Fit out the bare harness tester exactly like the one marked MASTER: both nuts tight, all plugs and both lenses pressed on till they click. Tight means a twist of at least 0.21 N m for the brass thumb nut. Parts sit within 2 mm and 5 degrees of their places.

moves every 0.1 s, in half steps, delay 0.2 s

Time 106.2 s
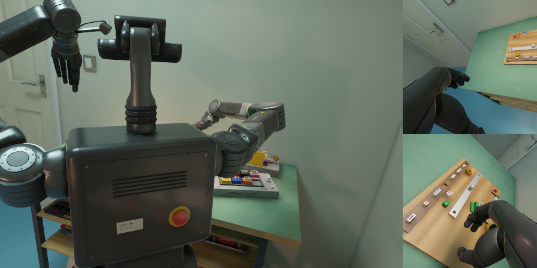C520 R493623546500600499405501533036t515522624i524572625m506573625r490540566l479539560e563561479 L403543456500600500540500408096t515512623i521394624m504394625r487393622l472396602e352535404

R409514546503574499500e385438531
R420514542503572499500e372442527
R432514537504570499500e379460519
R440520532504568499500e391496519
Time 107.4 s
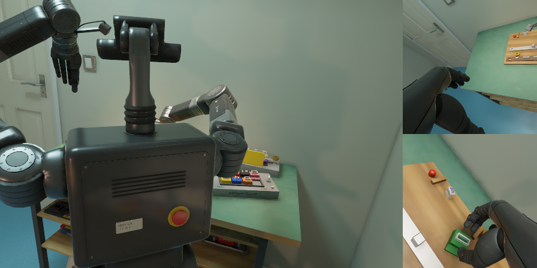C520 R461635563500600500491500600036t515522624i524572625m506573625r490540566l479539560e519554491 L403543456500600500540500408096t515512623i521394624m504394625r487393622l472396602e352535404

R503524499e504530506
R503528499e502530505
R501518498t500502500i500497500m500498500e503522503
R501510498t500504500i500495500m500495500e505522504
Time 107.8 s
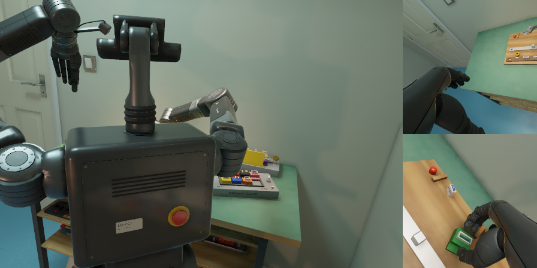C520 R461638563500600500491500600036t515522624i524572625m506573625r490540566l479539560e519556491 L403543456500600500540500408096t515512623i521394624m504394625r487393622l472396602e352535404

R501504498i500495500e506518502
Rt500503500i500495500m500495500e504512501
R501498498t500503500i500495500m500495500
Rt500506499i499496499m500497499
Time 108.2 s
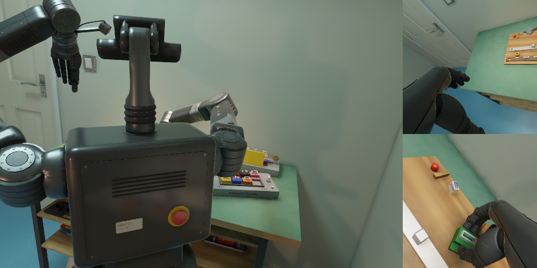C520 R461640563500600500491500600029t515525624i524568626m506568625r490540566l479539560e520560492 L403543456500600500540500408096t515512623i521394624m504394625r487393622l472396602e352535404

Rt502522494i498490497m500491497r500501498l500500498
Rt504536486i497484494m499485493r500500497
R504486495500490500500t504538483i498482493m499483492l501500497
R510462491500472500500t504539483i498479493m499481492r500500497e546498497
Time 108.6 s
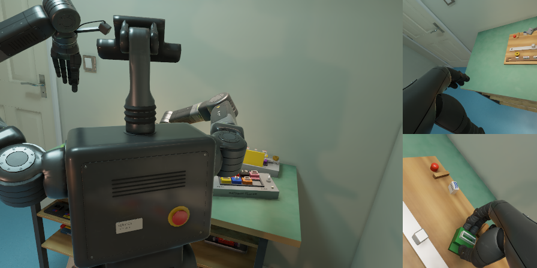C520 R461640563500600500491500600025t515526624i523566625m506566625r490540565l479539559e521561492 L403543456500600500540500408096t515512623i521394624m504394625r487393622l472396602e352535404

R528446482500452500500r500500497l501501497
R551448469500436500500t504537484
R568458458500426500500t503533487i497482494m499484493r500500497l500500498
R581464450500424500500t503526491i497487496m500488495l500500498
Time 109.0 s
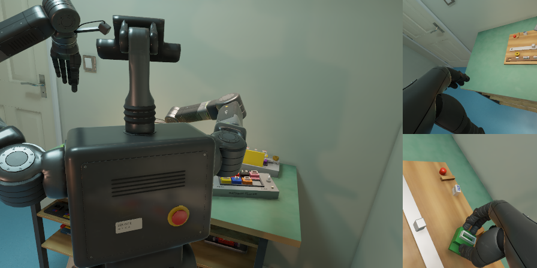C520 R465634561500600500469500595023t515527624i524565625m506566625r490540561l479540555e529560491 L403543456500600500540500408096t515512623i521394624m504394625r487393622l472396602e352535404

R588468444499424502500t502522493i498489497m500490496r500501497l500500498
R594472438499424502500t502518495i499491497m500492497l500501498e613546451
R608476430500420500500t502516496i499492498m499493498r500501498l500501498e604552446
R620478424498416499500t502515496i499493498m499494498r500501498
